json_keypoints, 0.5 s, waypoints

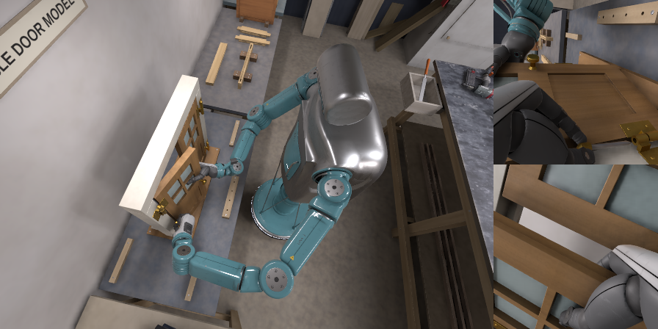R 548 184 320, 39 84 38, 90 -44 5, 0, tips 14 40 124, 21 52 125, 2 51 125. L 580 320 202, 61 -19 -77, 30 95 0, 1, tips 15 -35 124, 16 -58 126, 7 -45 64. Base. Camera 365 484 1098, -4 -45 -89, -100 -6 7
{"right": {"points": [500.7, 83.6, 274.9, 538.9, 188.6, 319.7, 556.8, 179.8, 320.6], "thumb": [14.0, 40.0, 123.9], "index": [21.3, 51.6, 124.9], "middle": [2.3, 51.3, 124.9]}, "left": {"points": [506.5, 342.5, 294.1, 583.0, 329.6, 202.0, 576.8, 309.6, 202.0], "thumb": [15.2, -35.2, 124.2], "index": [16.1, -57.6, 125.6], "middle": [6.8, -44.7, 63.9]}, "base": [0.0, 0.0, 0.000]}

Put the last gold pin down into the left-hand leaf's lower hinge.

{"right": {"points": [499.9, 84.3, 276.0, 538.5, 188.4, 322.7, 556.3, 179.4, 323.8], "thumb": [22.1, 76.0, 103.7], "index": [18.5, 27.7, 111.6], "middle": [4.8, 38.7, 117.2]}, "left": {"points": [507.1, 346.7, 283.7, 582.4, 330.9, 191.0, 576.3, 311.2, 191.6], "thumb": [16.4, -42.3, 122.3], "index": [17.1, -50.7, 123.5], "middle": [6.7, -44.7, 63.7]}, "base": [0.1, 0.6, 0.000]}
